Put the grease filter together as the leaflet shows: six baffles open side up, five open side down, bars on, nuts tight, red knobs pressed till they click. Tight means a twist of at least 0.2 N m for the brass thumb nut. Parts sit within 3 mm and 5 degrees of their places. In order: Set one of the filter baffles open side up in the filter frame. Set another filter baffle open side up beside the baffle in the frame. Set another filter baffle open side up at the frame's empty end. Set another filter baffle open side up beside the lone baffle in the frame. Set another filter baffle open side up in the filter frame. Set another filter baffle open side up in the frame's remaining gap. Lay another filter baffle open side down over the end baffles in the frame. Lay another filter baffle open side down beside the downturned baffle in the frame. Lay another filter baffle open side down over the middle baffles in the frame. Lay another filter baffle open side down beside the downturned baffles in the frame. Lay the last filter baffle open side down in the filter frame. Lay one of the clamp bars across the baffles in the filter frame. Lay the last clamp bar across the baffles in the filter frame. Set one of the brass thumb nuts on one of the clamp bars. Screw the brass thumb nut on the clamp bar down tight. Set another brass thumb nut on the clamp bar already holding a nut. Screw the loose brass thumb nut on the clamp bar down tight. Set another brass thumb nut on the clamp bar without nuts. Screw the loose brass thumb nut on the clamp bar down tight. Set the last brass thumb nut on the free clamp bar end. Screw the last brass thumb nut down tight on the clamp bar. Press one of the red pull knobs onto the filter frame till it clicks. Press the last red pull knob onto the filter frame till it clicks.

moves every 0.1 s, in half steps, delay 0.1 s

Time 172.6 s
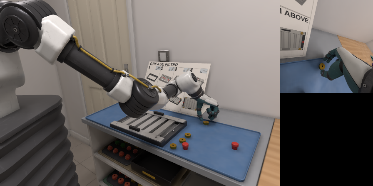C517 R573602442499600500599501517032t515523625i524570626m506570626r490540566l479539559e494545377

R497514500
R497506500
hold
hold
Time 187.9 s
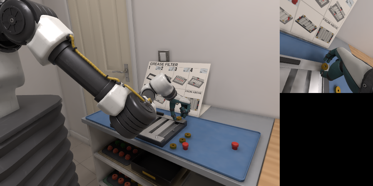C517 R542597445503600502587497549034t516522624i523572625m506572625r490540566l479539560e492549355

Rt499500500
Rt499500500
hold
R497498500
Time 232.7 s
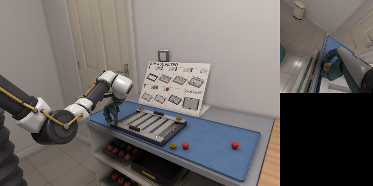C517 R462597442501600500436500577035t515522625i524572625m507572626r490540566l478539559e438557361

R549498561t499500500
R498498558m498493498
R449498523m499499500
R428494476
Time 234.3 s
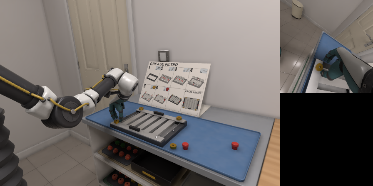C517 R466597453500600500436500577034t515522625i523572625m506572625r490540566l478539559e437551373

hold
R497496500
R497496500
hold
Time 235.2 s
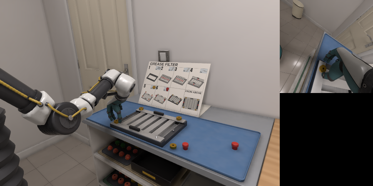C517 R460597447500600500436500577039t512518625i523572625m506572625r490540566l478539559e435558363

R554496492
R569500541t500501500
R539498559m499495500
R484498552
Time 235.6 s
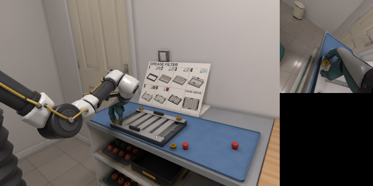C517 R470597449500600500436500577036t515522625i524574626m506572625r490540566l478539559e440551370

R441498511
R429494466
R461494438
R502496439t508506500
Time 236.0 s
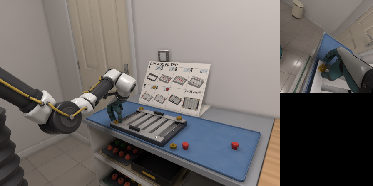C517 R460597446500600500436500577037t513519625i523572626m506572626r490540566l478539559e435557364

R547498482
R572500536t500501500
R549498561
R496498555t499500500
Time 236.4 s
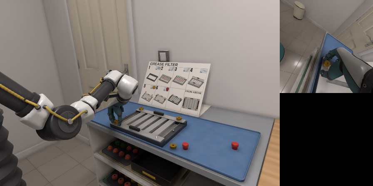C517 R469597447500600500436500576038t516522625i524577626m506573626r490540566l478539559e440551370

R448496521
R427494474
R453496442
R493498436t508505500
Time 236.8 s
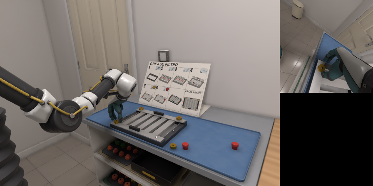C517 R460597447500600500436500577038t512518625i523572626m506572626r490540566l478539559e434557364

R540496472
R568498526t501501500
R555498558
R507498558t499500500m499494498
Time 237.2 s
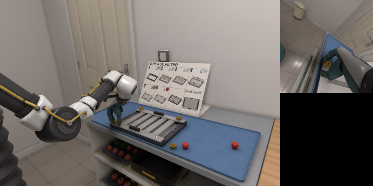C517 R468597447500600500436499576038t516522625i525577626m506574626r490540566l478539559e440552369

R456496530
R429494483i500499500
R445494448
R485496436t507504500
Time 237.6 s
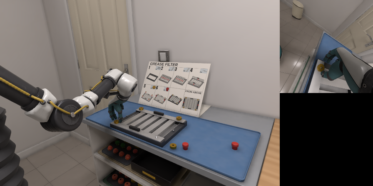C517 R462597449501600500436501577040t509516625i523572626m506571625r490540566l478539559e434557365

R530496462t505506500
R564500516t501502500
R562498554
R518498558t499499500
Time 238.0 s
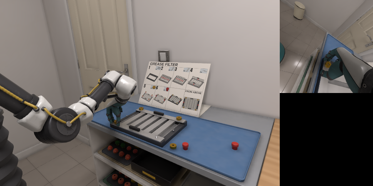C517 R469597447500600500436500576037t516523625i525576626m506573625r490540566l478539559e440552368

R467496538
R432496494
R436494462501500499500
R473496467504500504500
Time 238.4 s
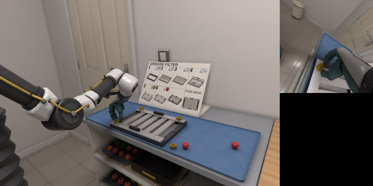C517 R463597450501600500436501577040t508516625i523572626m506571625r490540566l478539559e434556367

R511498492507500507500t508508500
R530498501t503504499
R524498501t500501500
Rt499500500
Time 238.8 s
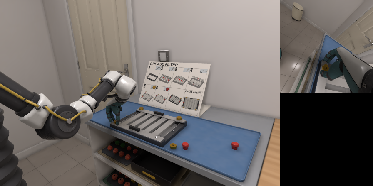C517 R464597448498600503436496577034t516523624i523572626m506571625r490540566l478539559e438555365

R500496497
hold
hold
hold
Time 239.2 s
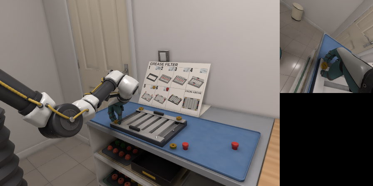C517 R465597448497600503436496577034t515522625i523572626m506571625r490540566l478539559e438555365

hold
Rt500506500i500494500m500496501
R496498499
Rt500506500i500494500m500495500
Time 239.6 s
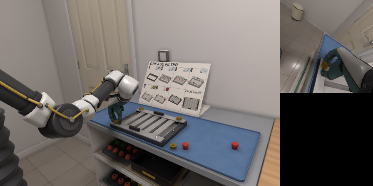C517 R465597448498600503436496577025t515526625i523566626m506568626r490540566l478539559e438555365

Rt500505500i500494500m500494500
Rt500500499i500494500m500494500
R496498499500502500500i500494500m500495500
R496498499500516500500t501508498i500496498m500497498
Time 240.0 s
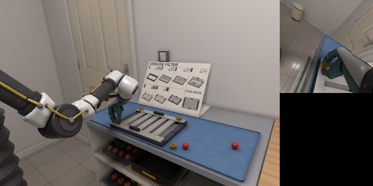C517 R464597448497600503437496578021t515526624i524561626m506563626r490540566l478539559e438555365

R497496497500530500500t502523494i499492497m500493496r500500498l501500498
R499496496500538500500t504534488i498487495m500488494r500500497
R499496499500540500500t505535486i497485494m499484493r500500497l501500497
R497496500501540499500i496483493m499482492r500500497
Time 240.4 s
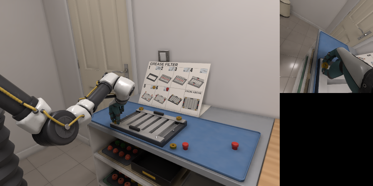C517 R465597447498600503457496590016t513531624i525561625m506564625r490540563l479540557e435559359

R496496501501540499500t506525491i497487495m500485494r500500497l500500498
R497496503500540500500t508526490i497487495r500500497l500500498
R499496501500540500500t510529488i497486495m500484493r500500497l500500498
R499496501501538499500t511533486i496484494m499482492r500501497l500501498
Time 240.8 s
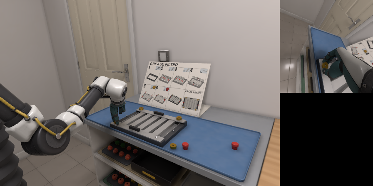C517 R464597447499600504489496599016t511531624i525560625m507564625r490540559l479540554e429563355

R499496501500538497500l500501498
R499496501499532499500r500501498l500501498
R499496501500524500500m499482491
R500496500500514500500t513533485r500501499l500501499
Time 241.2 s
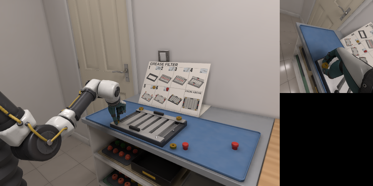C517 R464597447500600504509496600015t510531624i525560625m507564625r490541557l478541552e424565355

R500496500
hold
Rt514533485i496484493r499501499
hold
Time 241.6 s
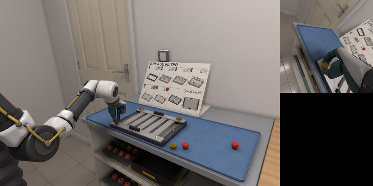C517 R464597447500600504510496599016t511531624i525560625m507564625r490542557l478542551e423565355

hold
R499496501500514500500
R499496501500526500500t515533485r500501499
R499496501501532499500
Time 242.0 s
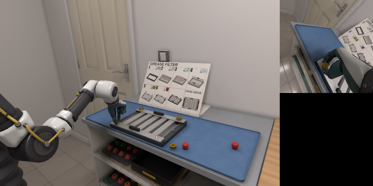C517 R464597447500600504519496598016t512531624i525560625m507563625r490542556l478542551e421566355

R499496501500532497500
R499496501499526499500
R500496500500520500500
R500494500500512500500
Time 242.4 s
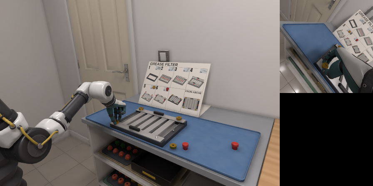C517 R464597447501600504536496593016t512530624i525560625m507564625r490543556l478542551e416567356

Rt515534484
hold
hold
R497496500500500500500
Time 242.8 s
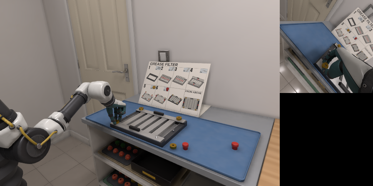C517 R464597447501600504537496593016t513531624i525560625m507564625r490543556l478542551e415567357

Rt516534484m498481491
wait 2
Rt510521492i497490496m501489495
Rt501504499i500498499m501499499
Rt500498500i500501500m501502500
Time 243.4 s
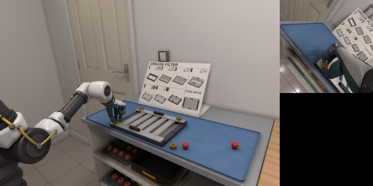C517 R464597447501600504537496593017t514530624i524560625m505563625r490543556l478542551e415567357

Rt500497500i500504500m500504500
Rt501493500i500508500m500507500r500499501l500499501
R499498499t501493500i500510500m500508500r500499502l500500503
Rt501495500i499507500m501503500r500498506l500499504
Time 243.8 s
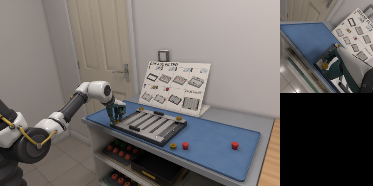C517 R464597448501600504538496593029t514524624i525567625m505570625r490542556l478541552e415567357

Rt501499500i499502500r500499504l501497504
R497494500t501501500l501498504
R499486499500502500500r500498503l501499504
R504476496r500498503
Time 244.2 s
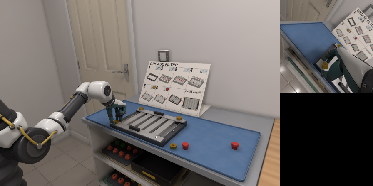C517 R464597447501600503538496592034t515522624i524571625m506571625r490541561l478539557e415567357

R518472484500498497500r500499503
R535476470499492499500
R554484455499488501500r500501501
R569488445499488501500r500501501
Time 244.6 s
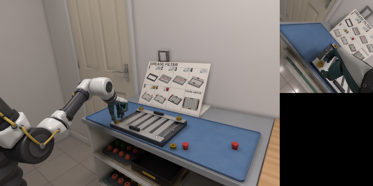C517 R470592443502600503535496594033t515522624i524571625m506571625r490539565l479539559e425565351

R576492438500486500500r500501501
R576496438500484500500
R578498437499484501500r500500501
R578496437497486500500
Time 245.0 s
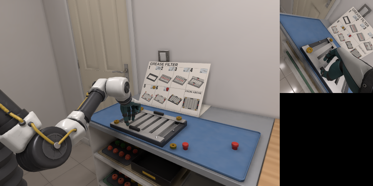C517 R488592429501600502524498597033t515522624i524571625m506571625r490540566l479539559e445557335

R578494437499486499500
R578496437499486501500
R581496437499484501500
R578498439500486500500
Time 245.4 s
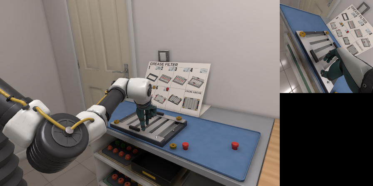C517 R506592415500600501513499599033t515522624i524571625m506571625r490540566l479539559e459543324

R574504441500486500500
R567510445499488501500
R557514455497488500500
R544514465499490499500
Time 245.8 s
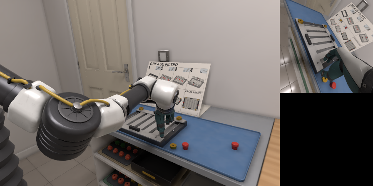C517 R521594403500600500503500600033t515522624i524571625m506571625r490540566l479539559e466535323

R533512473500494500500
R520506480500496500500
R507500490
R500496497
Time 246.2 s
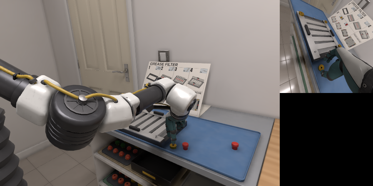C517 R526597399500600500500500600033t515522624i524571625m506571625r490540566l479539559e467534326

hold
hold
hold
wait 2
R499516501
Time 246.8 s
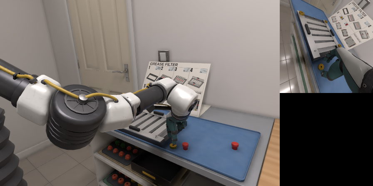C517 R526597399500600500500500600033t515522624i524571625m506571625r490540566l479539559e467534326

R499532501
R496534501
R499524501499500499500
R497516500
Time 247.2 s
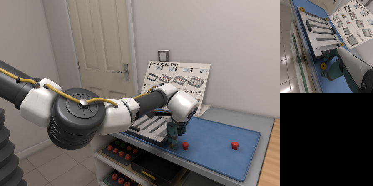C517 R526603399500600500500500600033t515522624i524571625m506571625r490540566l479539559e465538330

R497506500
hold
hold
hold
hold
